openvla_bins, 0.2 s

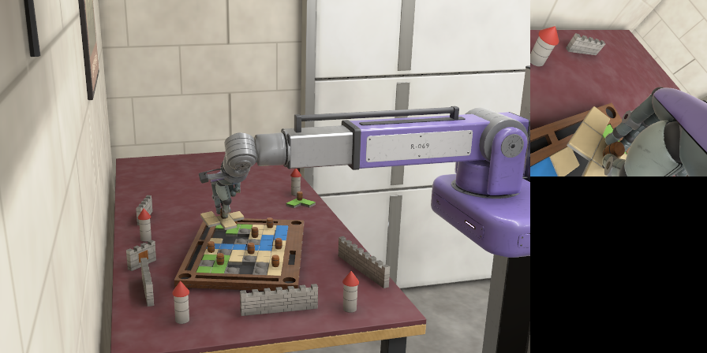R -105 86 1571, 3 90 43, -39 -38 84, 9, tips 15 34 121, 23 57 122, 6 59 123, -8 28 65, -16 31 56. Base. Camera 672, -1 -95 -32

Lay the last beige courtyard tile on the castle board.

132 130 133 130 167 140 0 128 128 128 128 128 128 128 128 128 128 128 128 128 128 128 128 128 128
